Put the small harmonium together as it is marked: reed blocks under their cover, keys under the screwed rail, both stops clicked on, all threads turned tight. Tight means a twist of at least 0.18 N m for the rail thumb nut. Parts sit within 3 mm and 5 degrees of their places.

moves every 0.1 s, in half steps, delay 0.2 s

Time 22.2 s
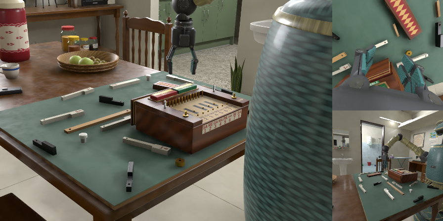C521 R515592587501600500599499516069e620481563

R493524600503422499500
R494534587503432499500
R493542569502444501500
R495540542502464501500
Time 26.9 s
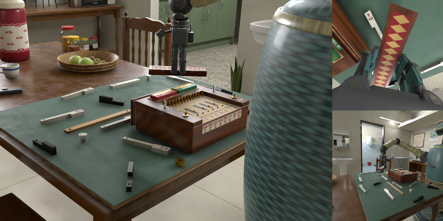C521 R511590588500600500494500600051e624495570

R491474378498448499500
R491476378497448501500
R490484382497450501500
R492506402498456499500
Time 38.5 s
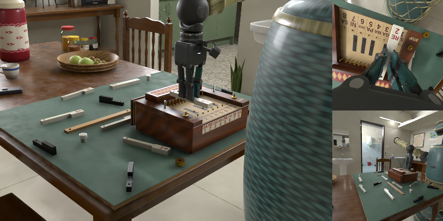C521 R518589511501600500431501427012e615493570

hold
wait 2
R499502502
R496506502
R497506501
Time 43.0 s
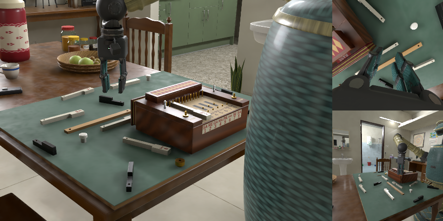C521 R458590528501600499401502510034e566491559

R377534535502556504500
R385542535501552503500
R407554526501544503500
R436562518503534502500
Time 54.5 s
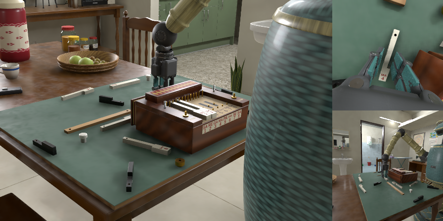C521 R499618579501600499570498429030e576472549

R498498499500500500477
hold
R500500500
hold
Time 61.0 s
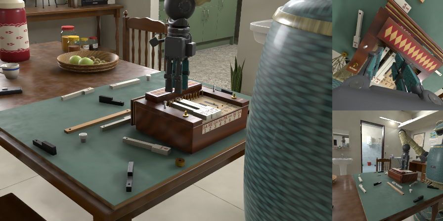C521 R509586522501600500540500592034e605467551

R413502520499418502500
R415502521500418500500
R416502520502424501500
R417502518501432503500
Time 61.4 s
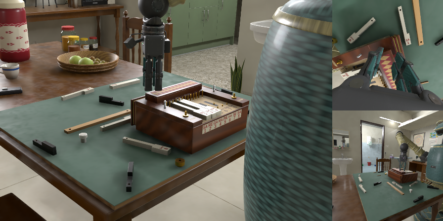C521 R488587527501600500474500597034e592477558

R423516517501450503500
R435532516500472500500
R461536508500488500500
R486530503
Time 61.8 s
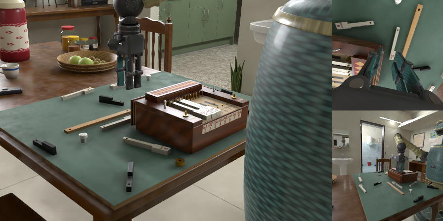C521 R471588531501600500432500573034e578487561

R500516500
hold
hold
hold
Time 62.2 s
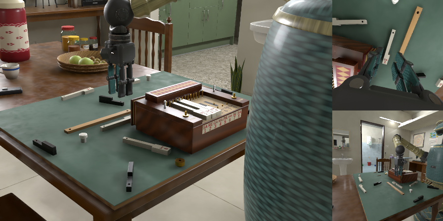C521 R466594532501600500428501569034e573491562

R494500494500500500497
R487502487
R479512477
R477526476e464504486
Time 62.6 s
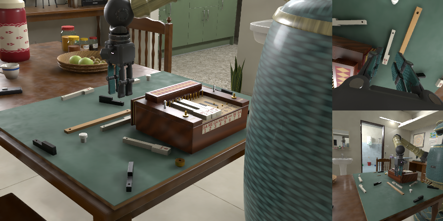C521 R465594532501600500428501569033e572491562

R484546485
R494560494
R500568500
R502566501
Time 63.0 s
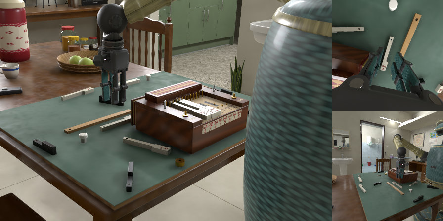C521 R461600528501600500428501569031e565493560

R500554500
R500542500
R501528498
R501516498
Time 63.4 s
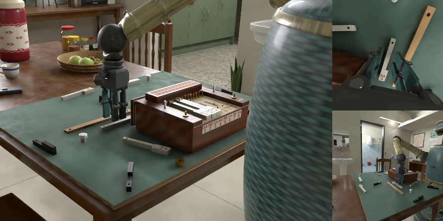C521 R461614528501600500428501569031e561499561

hold
hold
R498498499500500500477
hold
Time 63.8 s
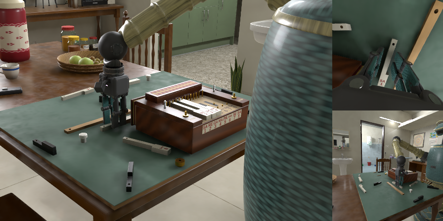C521 R461618528501600500428501569031e560501562

R500500500
hold
hold
hold
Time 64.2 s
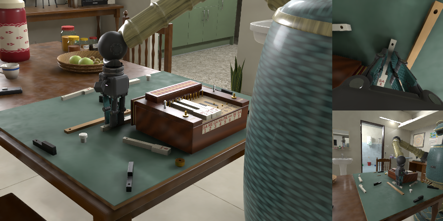C521 R461618528501600500428501569012e560501562

hold
R500500500500500500504
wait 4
R498486499
R498468499
R501448498
R501434498
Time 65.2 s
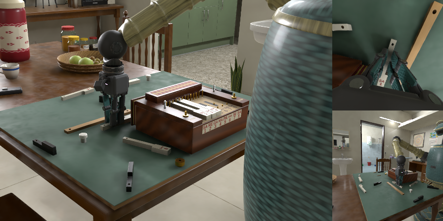C521 R461616528501600500428501569012e560501561

R500428500
R500424500
R501426498
R501426498
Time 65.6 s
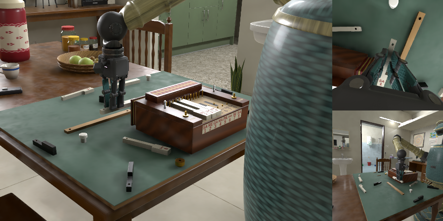C521 R461602528501600500428501569012e565495560

R514432493500506500500
R531442489500516500500
R550462482500536500500e543452485
R563482476500558500500
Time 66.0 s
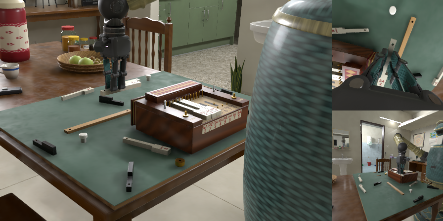C521 R463587527500600500430500572012e570488559

R566494471498572499500
R568498472498576499500
R568500475499580497500
R571500474501582498500
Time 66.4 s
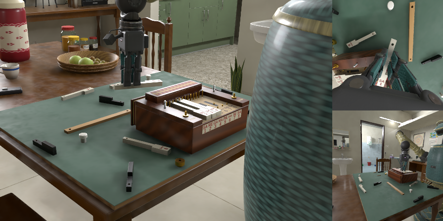C521 R476583522500600500467500595012e580477555

R569500473501580498500
R569500473498580499500
R567500474498578499500
R567500474500572500500e535444449
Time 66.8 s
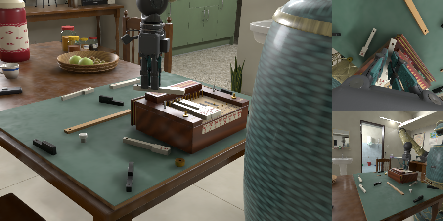C521 R490583517501600500519500598012e589466548

R564510474501552498500e530456457
R557520477499532497500e520474472
R537528486498514499500e505490489
R515526495e493500500
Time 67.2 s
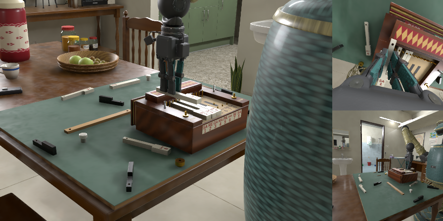C521 R506585510501600500566499575012e597455539

R502516497e489504502
Re494502501
R500500500
hold
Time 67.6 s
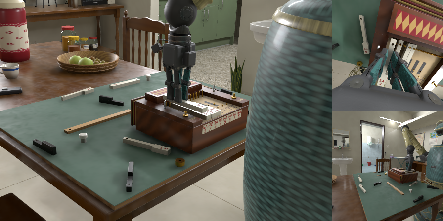C521 R509589509501600499569500572012e597454537

hold
R498502499
R497504498
R497506498
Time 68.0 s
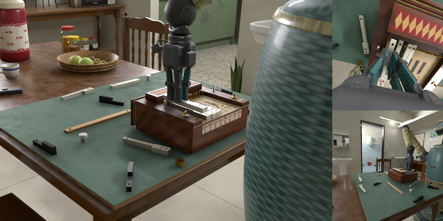C521 R509590509501600499569500572012e597454538

R497506498502500501500
R499504497
R499504497
R500504500
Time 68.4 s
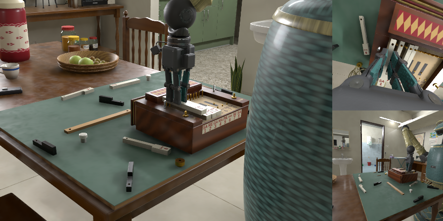C521 R509591509501600500569500572012e595454537

R500506500
R500506500
R499506497
R499508497
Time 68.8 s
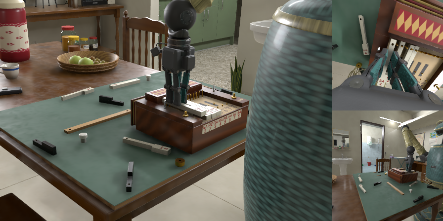C521 R509592509500600500569500572012e594454537

R500508500
R500508500
R500508500500498500500
R500508500
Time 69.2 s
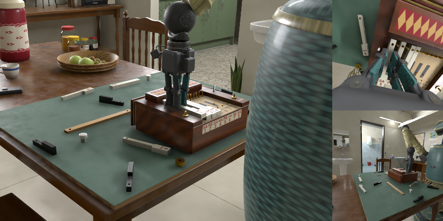C521 R509594509501600500569500572012e593455537

R500508500
hold
R500502500500500500510
R500500500500500500505
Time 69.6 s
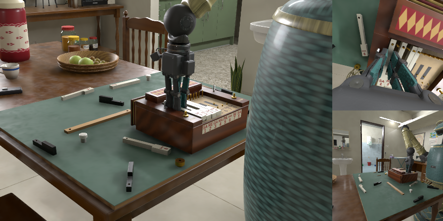C521 R509596509501600500568500573012e592455538

hold
hold
hold
hold
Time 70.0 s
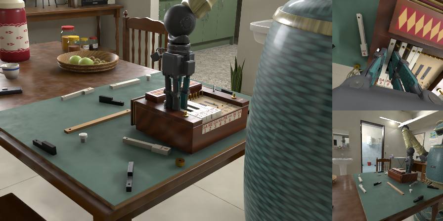C521 R509595509501600500568500573017e592455538

R498488499
R501472503500502500500
R513458520500508500500
R526454545500518500517
R541468576500534500500
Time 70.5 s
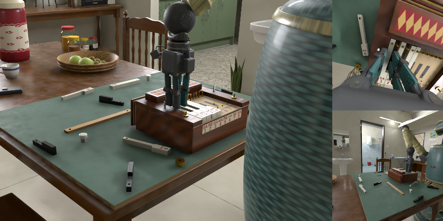C521 R509593509501600500569500573017e594455538

R555488599500548500500
R560496610500556500500
R561496613500560500500
R561498613503562499500
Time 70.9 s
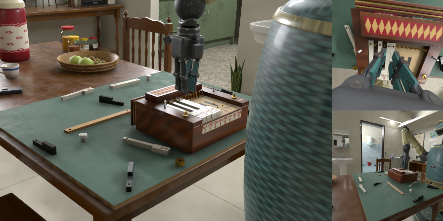C521 R515586521500600499581500559017e611455539

R561498613503564499500
R561496613501562498500
R561498613501562498500
R562504614503564499500e524496489
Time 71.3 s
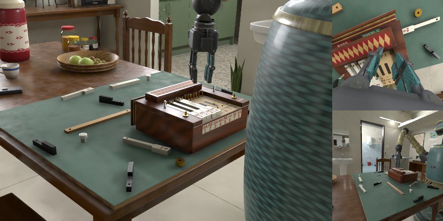C521 R530586548499600499599501512034e627456540

R558516609503562499500e507496493
R549546591503562499500e478504508
R536578570503560499500
R519590541502552497500
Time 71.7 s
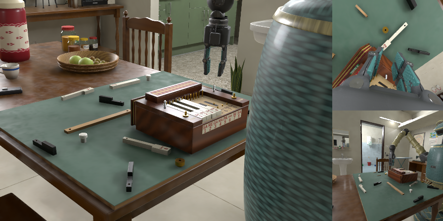C521 R543587572499600499594500467034e634457539

R506584516501540498500
R501562503503524499500
R501538498503512499500
R501516498
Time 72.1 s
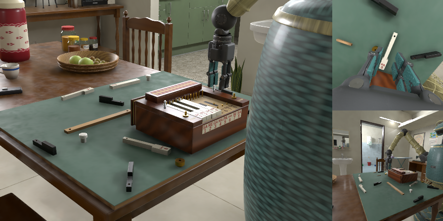C521 R548605582500600499575499434034e623460544

hold
R498498499
hold
hold
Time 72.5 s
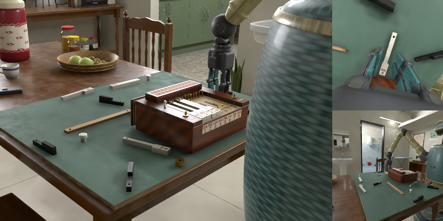C521 R549610582500600500571500430034e618460545

hold
R499510497500500500496
R498520496498500499500
R498532496
R498536496
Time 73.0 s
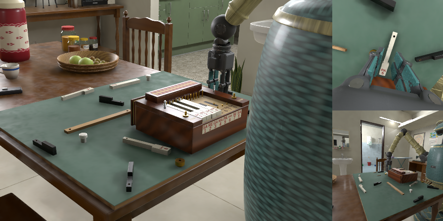C521 R548611581500600500572500430030e617460545

R498530496
R499516497
hold
R500500500
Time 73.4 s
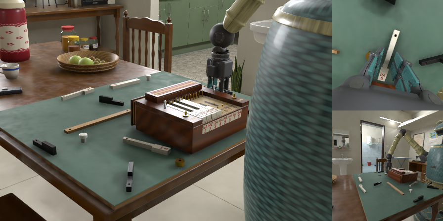C521 R548618581501600499572499430030e613463549

R500500500500500500477
hold
hold
hold
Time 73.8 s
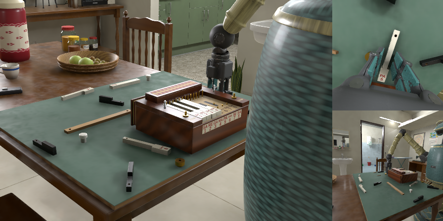C521 R548618581501600499572499430026e613464549

hold
hold
R498486499
R499470497
R499450497
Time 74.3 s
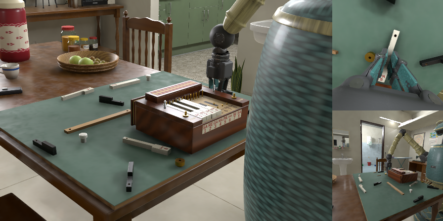C521 R548618581501600499572499430011e613464549

R501436498
R500424500
R500422500
R498422499
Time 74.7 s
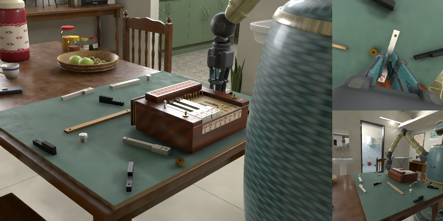C521 R548609581501600500572499430011e619460545

R498424496
R495428485498496499500
R492438469500490500500
R483462449500472500500
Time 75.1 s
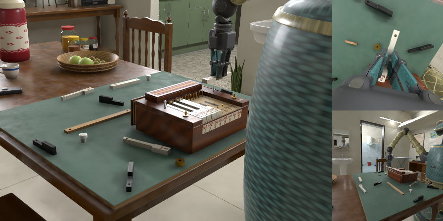C521 R548590580501600499572499430011e627454538

R477482433501452498500
R473496428500438500500
R475500427498432499500
R477502426498428499500e514516516
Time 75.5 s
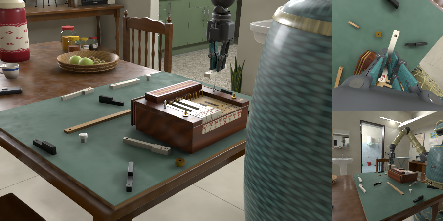C521 R544583569501600501587499452011e632451533

R475502424497426501500e510516518
R474500426499428502500e508520522
R474500426499426502500e504520524
R477502426498426499500e498522525
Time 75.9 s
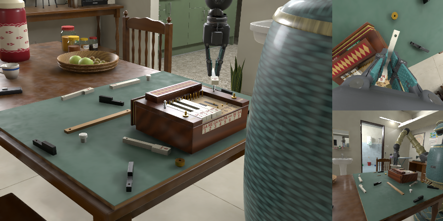C521 R539583555501600500600499496011e634454536

R477502426498430499500e492520523
R475502424497434501500
R475504427497442501500
R477516435500460500500
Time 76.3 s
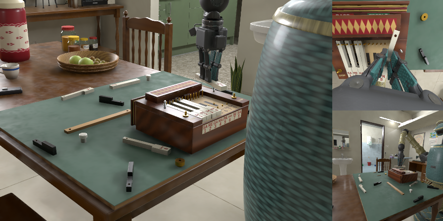C521 R534583537501600501584499554011e633458540

R481528445500478500500
R487530465
R495526485497498501500
R501514498
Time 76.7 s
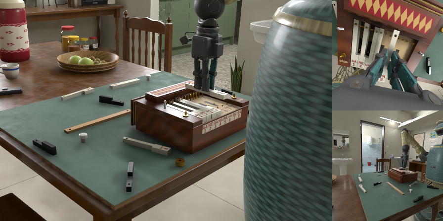C521 R529587524501600501567499574011e625458542

R500504500
hold
hold
R500500500
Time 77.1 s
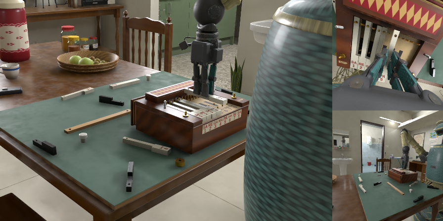C521 R529590523501600500567500575011e622459543

R501504498
R499508497
R499508497
R500506500
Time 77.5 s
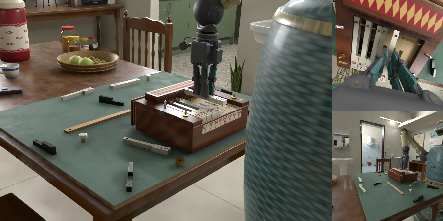C521 R529590523501600500567500574011e622459543

R500504500
R500504500
R500506500
R500508500
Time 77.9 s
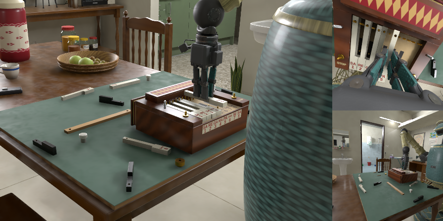C521 R529591523501600500567500574011e621459544

R499508497
R499508497
R498508499500504500500
R498508499
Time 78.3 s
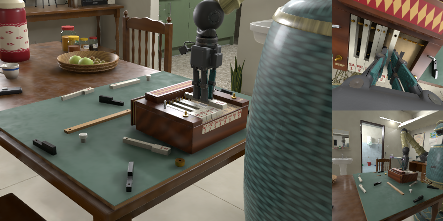C521 R529593523501600500567500574011e620459544

R498508499500502500500
R499506497
R501504498
R500500500500500500510
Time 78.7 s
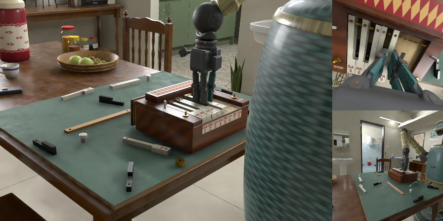C521 R529595523501600500568500573011e618459544

R500500500500500500505
hold
hold
hold
